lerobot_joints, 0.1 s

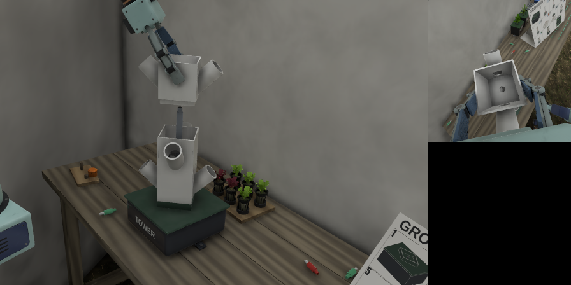R joints 19 0 19 106 -33 59 73, 495 -126 436, 31 -46 -83, -85 -52 -3, 89. Torso joints 333. Base. Camera -216 -713 653, 76 51 -40, 58 -81 7
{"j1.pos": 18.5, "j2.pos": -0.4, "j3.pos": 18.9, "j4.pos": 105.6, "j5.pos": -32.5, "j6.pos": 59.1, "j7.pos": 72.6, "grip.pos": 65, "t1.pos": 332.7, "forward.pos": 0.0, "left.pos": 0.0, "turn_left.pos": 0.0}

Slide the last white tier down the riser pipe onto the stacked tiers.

{"j1.pos": 19.7, "j2.pos": -2.5, "j3.pos": 17.6, "j4.pos": 109.4, "j5.pos": -31.9, "j6.pos": 56.7, "j7.pos": 71.1, "grip.pos": 59, "t1.pos": 332.8, "forward.pos": 0.2, "left.pos": -0.2, "turn_left.pos": 0.0}
